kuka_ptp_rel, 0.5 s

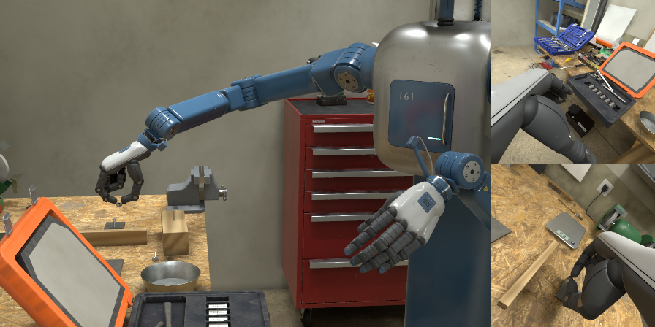R joints -35 73 27 106 40 -60 58, 578 -761 100, 5 -5 -100, 76 -64 7, 1, tips 24 50 155, 26 80 158, 9 64 89, -14 61 79, -31 59 72. L joints -2 16 -18 143 11 -76 70, 569 61 183, 29 -69 -66, -92 -38 -1, 136, tips 21 15 175, 30 -148 177, 6 -149 178, -18 -150 173, -40 -147 146. Torso joints 325. Camera 1780 754 698, -74 -63 -24, -65 76 0

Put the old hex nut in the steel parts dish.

R: PTP_REL {A1 5.65, A2 10.78, A3 -13.52, A4 4.79, A5 -0.10, A6 2.82, A7 11.73}
R: GRIP(0.1)
L: PTP_REL {A1 0.00, A2 -0.02, A3 -0.04, A4 0.09, A5 -0.07, A6 -0.08, A7 0.01}
